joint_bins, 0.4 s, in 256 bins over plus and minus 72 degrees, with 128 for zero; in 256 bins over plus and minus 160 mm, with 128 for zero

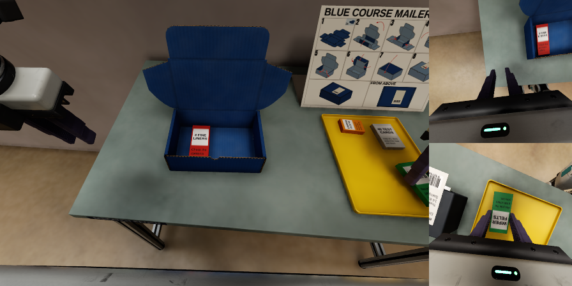R joints 104 72 -122 82 -83 87 -2, 384 -519 38, -26 -4 -97, -18 98 0, 52. L joints 104 72 -87 135 92 -92 63, 375 272 192, 26 0 -97, 0 -100 0, 28. Torso joints 387. Base. Head 2 54. Camera 144 1 496, 59 2 -81, 3 -100 0

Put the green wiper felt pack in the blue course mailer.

142 124 132 158 118 140 95 83 128 128 128 128 128 128 128 55 127 128 128 128 128 128
